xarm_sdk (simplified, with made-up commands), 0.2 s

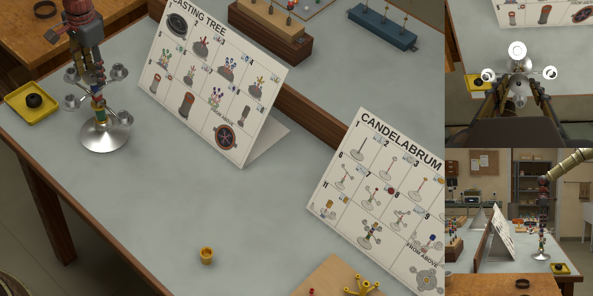R 615 -81 237, 0 0 -100, 16 -99 0, 50. Camera 201 -1184 1382, 37 50 -78, 81 -58 1
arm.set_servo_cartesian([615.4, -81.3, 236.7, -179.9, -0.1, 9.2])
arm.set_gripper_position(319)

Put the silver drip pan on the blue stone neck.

arm.set_servo_cartesian([615.8, -81.4, 226.0, -179.9, -0.2, 9.1])
arm.set_gripper_position(239)
